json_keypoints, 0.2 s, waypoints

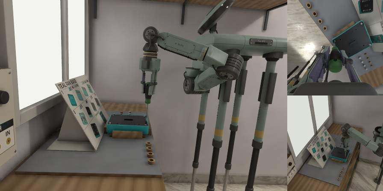R 533 273 1003, 1 0 -100, 82 -57 1, 31. Base. Camera 600 1152 1144, -5 -98 -19, -100 5 6
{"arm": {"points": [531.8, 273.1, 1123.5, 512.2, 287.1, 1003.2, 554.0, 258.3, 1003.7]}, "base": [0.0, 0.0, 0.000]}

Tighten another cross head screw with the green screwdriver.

{"arm": {"points": [533.8, 271.2, 1118.7, 533.4, 292.8, 998.7, 535.3, 250.2, 998.7]}, "base": [-0.1, -0.5, 0.000]}
